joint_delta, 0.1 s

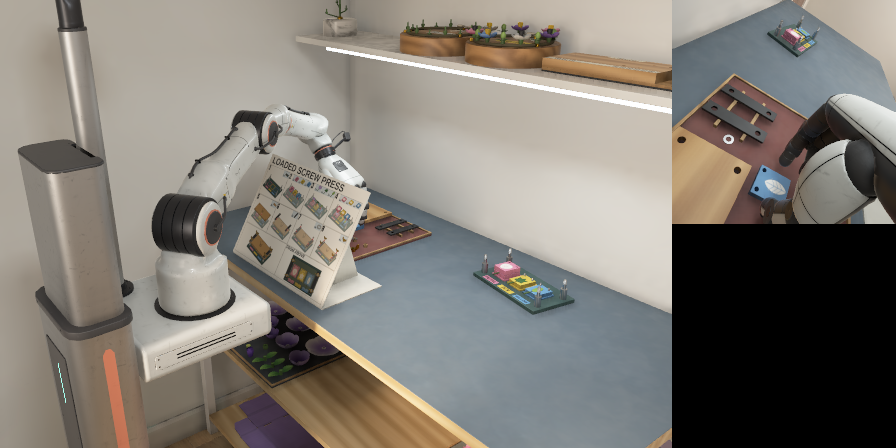R joints -33 66 42 -70 111 96, 726 269 48, 11 -2 -99, -4 -100 1, 27, tips 22 32 177, 22 101 178, 9 61 105, -14 57 94, -30 55 85. Torso joints 516. Base. Camera -478 -1168 799, 57 72 -38, 78 -62 -1

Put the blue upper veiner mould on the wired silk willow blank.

R500500503502496504499t500500500i500500500m500500500r500500500l500500500 B500500500
